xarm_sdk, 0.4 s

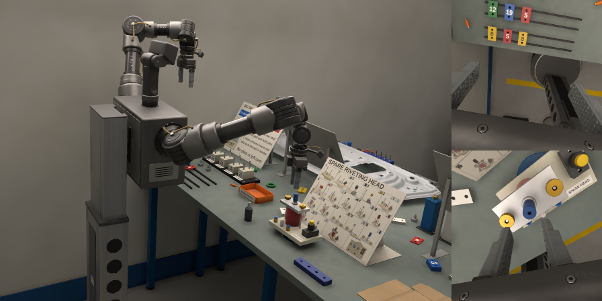R 534 -330 212, 0 1 -100, -33 -94 0, 36. L 389 419 462, 0 0 -100, 0 -100 0, 110. Base. Camera -649 -1840 961, 47 82 -32, 88 -47 7
right.set_servo_cartesian([534.2, -330.1, 211.5, -179.8, 0.3, -19.1])
right.set_gripper_position(275)
left.set_servo_cartesian([389.0, 418.8, 461.7, 179.9, -0.1, 0.0])
left.set_gripper_position(850)
base.move(0.0, 0.0, 0.0)

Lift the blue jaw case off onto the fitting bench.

right.set_servo_cartesian([541.6, -339.1, 197.3, -179.9, -0.1, -23.9])
left.set_servo_cartesian([389.1, 419.5, 461.6, 179.9, -0.1, 0.0])
